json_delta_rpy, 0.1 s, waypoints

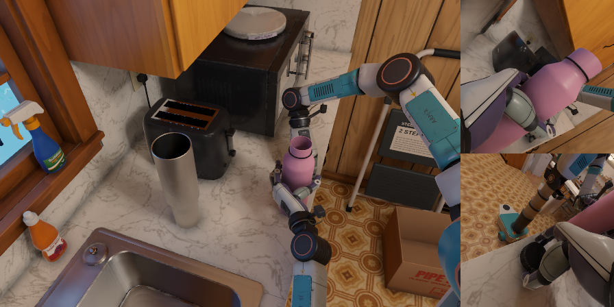R 378 -509 17, 0 0 -100, -50 87 0, 72, tips 16 5 122, 24 92 122, 6 91 123, -8 29 71, -18 31 63. L 384 -365 137, -12 -99 1, -99 12 -3, 93, tips 15 7 122, 21 -105 118, 4 -100 123, -12 -99 120, -28 -100 99. Camera 306 257 809, 29 -65 -70, -93 -36 -4

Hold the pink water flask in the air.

{"right": {"position": {"x": -0.8, "y": 0.1, "z": 2.3}, "rotation": {"roll": 0.0, "pitch": -0.2, "yaw": 0.5}, "grip": 0.86, "thumb": {"thumb_x": -0.9, "thumb_y": -3.8, "thumb_z": 0.0}, "index": {"index_x": -0.5, "index_y": 4.8, "index_z": -1.1}, "middle": {"middle_x": 0.0, "middle_y": 5.7, "middle_z": -0.2}, "ring": {"ring_x": -1.1, "ring_y": 2.0, "ring_z": 3.4}, "little": {"little_x": 0.0, "little_y": 0.7, "little_z": 1.7}}, "left": {"position": {"x": -0.3, "y": -0.1, "z": 0.2}, "thumb": {"thumb_x": 0.1, "thumb_y": 3.6, "thumb_z": 0.0}, "middle": {"middle_x": 0.0, "middle_y": -5.2, "middle_z": -0.2}, "ring": {"ring_x": 0.0, "ring_y": -6.6, "ring_z": -0.1}, "little": {"little_x": 0.1, "little_y": -0.9, "little_z": -0.3}}}
